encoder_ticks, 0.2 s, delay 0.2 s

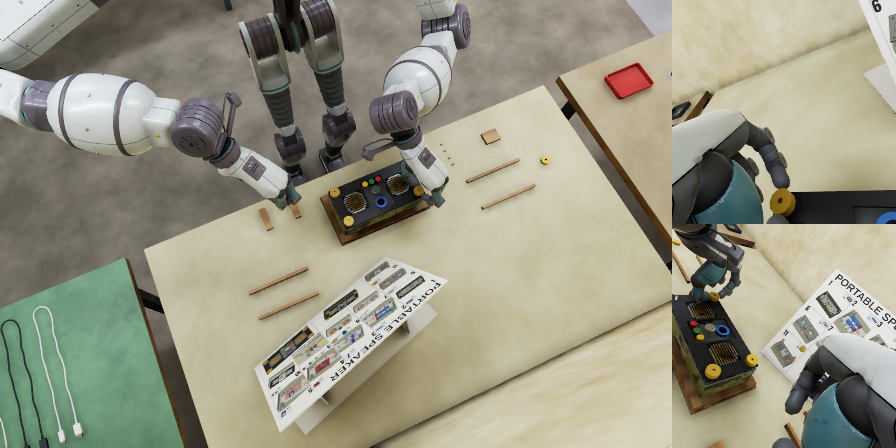R joints 43 79 -54 139 54 -54 31, 438 -238 193, -1 0 -100, 83 55 0, 15, tips 24 34 133, 26 83 135, 9 55 92. L joints 23 23 -40 123 -8 -106 66, 534 103 75, 3 1 -100, -87 -49 -2, 11, tips 18 -36 133, 33 -80 136, 8 -55 90. Torso joints 568. Base. Camera 861 -262 1185, -29 12 -95, 41 91 -1
2541,2942,1439,3634,2659,1437,2402,15,24,34,133,26,83,135,9,55,92,2310,2304,1598,3447,1953,838,2803,11,18,-36,133,33,-80,136,8,-55,90,568,0,0,2048

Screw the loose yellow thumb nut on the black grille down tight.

2541,2942,1438,3633,2658,1437,2402,14,24,33,133,26,83,135,9,55,92,2310,2304,1598,3447,1954,838,2803,0,25,-41,131,27,-74,134,8,-55,89,568,0,0,2048
